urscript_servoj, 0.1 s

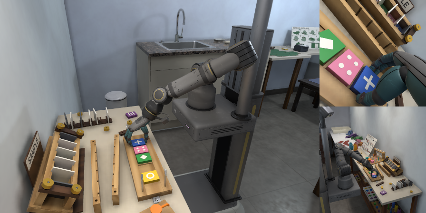R joints -100 58 -75 137 110 27 -53, 408 140 31, 0 -1 -100, 100 -3 0, 47, tips 12 8 105, 21 68 105, 6 68 105. Torso joints 507. Base. Camera 532 837 540, -27 -86 -44, -96 29 1
servoj([-1.7488, 1.0079, -1.3056, 2.3858, 1.9201, 0.4771, -0.9227])
rq_move(106)
set_thumb([0.012, 0.008, 0.105])
set_index([0.021, 0.068, 0.105])
set_middle([0.006, 0.068, 0.105])
set_torso([0.507])
set_base([0.000, 0.000, 0.0000])

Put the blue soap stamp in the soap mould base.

servoj([-1.7451, 1.0079, -1.3022, 2.3845, 1.9175, 0.4788, -0.9206])
rq_move(100)
set_thumb([0.012, 0.007, 0.105])
set_index([0.021, 0.069, 0.105])
set_middle([0.006, 0.070, 0.105])
set_base([0.000, 0.000, 0.0001])
